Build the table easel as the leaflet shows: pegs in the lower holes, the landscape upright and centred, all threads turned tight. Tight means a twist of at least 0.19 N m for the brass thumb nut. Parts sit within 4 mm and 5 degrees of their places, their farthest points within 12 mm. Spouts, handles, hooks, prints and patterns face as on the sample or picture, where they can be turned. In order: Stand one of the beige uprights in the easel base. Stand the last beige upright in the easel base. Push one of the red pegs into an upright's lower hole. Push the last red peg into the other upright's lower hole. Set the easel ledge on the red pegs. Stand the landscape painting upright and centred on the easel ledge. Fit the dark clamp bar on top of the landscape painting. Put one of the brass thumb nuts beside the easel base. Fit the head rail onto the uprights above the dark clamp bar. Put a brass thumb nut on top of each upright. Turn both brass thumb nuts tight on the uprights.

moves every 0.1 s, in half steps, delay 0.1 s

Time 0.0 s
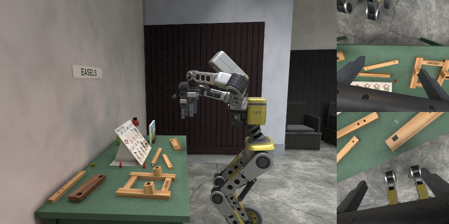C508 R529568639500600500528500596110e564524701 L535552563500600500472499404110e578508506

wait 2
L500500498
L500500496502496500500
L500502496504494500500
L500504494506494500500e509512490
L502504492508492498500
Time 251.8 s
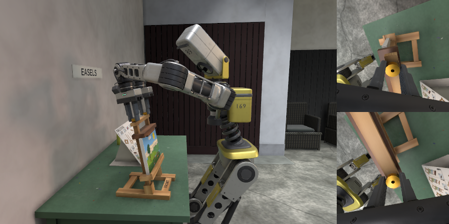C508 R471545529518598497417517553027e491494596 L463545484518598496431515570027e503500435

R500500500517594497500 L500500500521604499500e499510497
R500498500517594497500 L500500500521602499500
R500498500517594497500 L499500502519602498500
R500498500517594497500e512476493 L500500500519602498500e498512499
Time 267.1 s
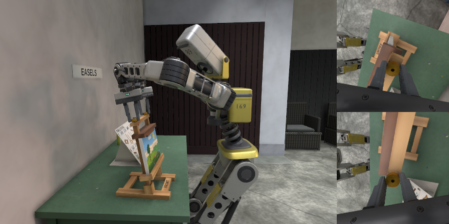C508 R470545529517598496404516475027e490499597 L463545483518598497402518504026e504498435

hold
hold
R504500502 L500500500
R505498503 L503500499
R509498500 L507500499
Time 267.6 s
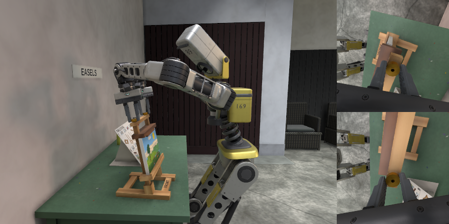C508 R471545529517598496404516475027e490498597 L463545483517598497402518506026e504498434

R512498499 L510498498
R512498499 L512498497
R512498499 L511498496
L507498499
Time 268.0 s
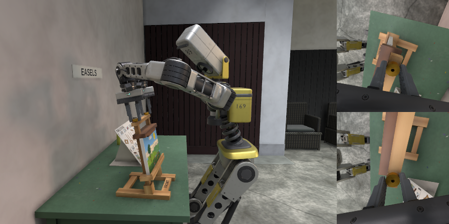C508 R472545529516599496404515476027e490498598 L465545483516599497402516506026e506498433

hold
R499500502 L500500500
R496500503 L496500500
R495502502 L493502501
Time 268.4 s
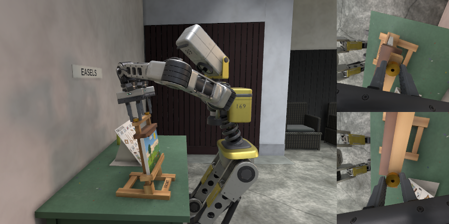C508 R472545529517599496404515476027e490498597 L465545483516599497402517506026e506498433

R495502502 L493502501
R495502502 L494502499
L496500500
R497500501
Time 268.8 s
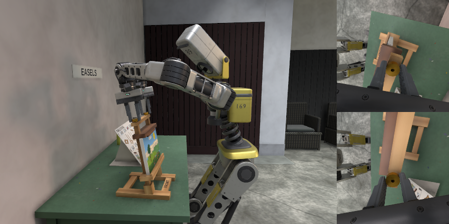C508 R471545529518598496404516476027e490499597 L464545483518598497402518507026e505498434

hold
L498500499
hold
R499500502
hold
L498500499
hold
R497500501500500500520 L498500499499502502522
hold
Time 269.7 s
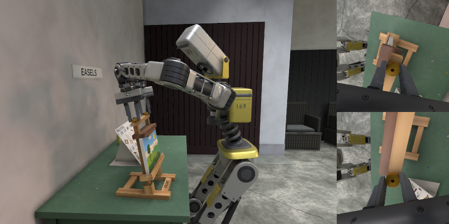C508 R471545529518598497404517476027e490499597 L464545483518598497402518507027e504498434

hold
L500500500502500501500
hold
R500492500 L497494501
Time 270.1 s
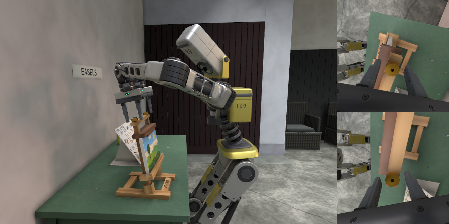C508 R471545529518598497404517476047e490499597 L463545483517598497402517507048e505498434

R499484502 L497484501
R501466507 L498464495
R506450514500500500540 L501450485500500500540
R520442532500500500540e515468529 L511444463500500500540e524476487
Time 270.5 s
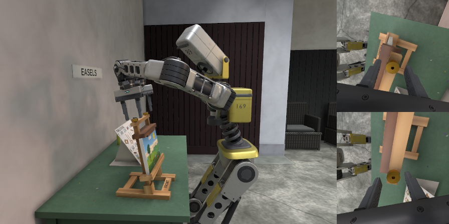C508 R471539530518598497404517476047e491496598 L463540482517598497402517507048e505496434

R536446546500500500537e519466549 L522444444500500500533e543468476
R548456552 L529456434e552470470
R551468551 L531470435e551484467
R538482541 L524482450e539494474
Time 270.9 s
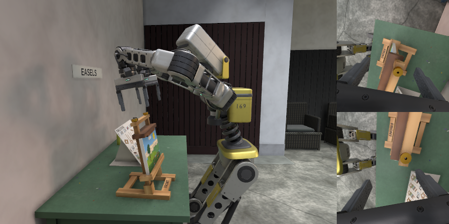C508 R479529540517598496404516476090e495490610 L468529470517598497402517507090e516491428

R524490525 L515490469e522496486
R510496511 L507496486
R503498504 L502498496
hold
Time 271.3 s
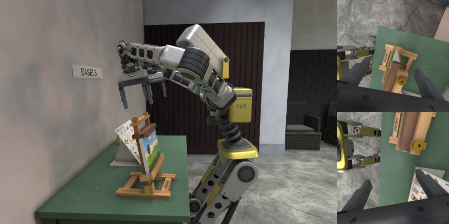C508 R484527545518598496404516476090e496489613 L471527464517598497402517507090e519490426

R500500500
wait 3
R500502500
hold
hold
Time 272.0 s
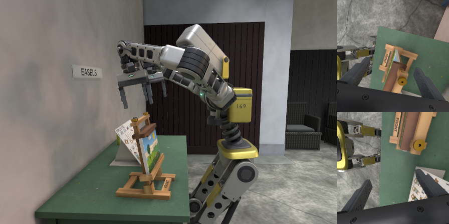C508 R484527545518598497404516476090e496490613 L471527464517598497402518507090e519490426

hold
hold
hold
hold
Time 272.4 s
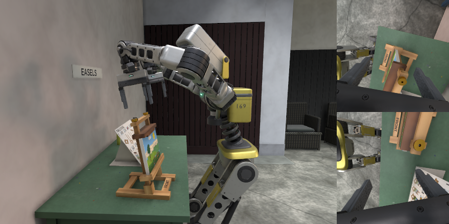C508 R484527545518598497404516476090e496490613 L471527464517598497402518507090e519490426

hold
hold
hold
hold
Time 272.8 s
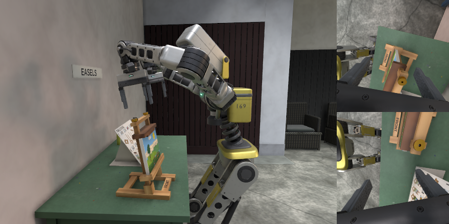C508 R484527545518598497404516476090e496490613 L471527464517598497402518507090e519490426

done
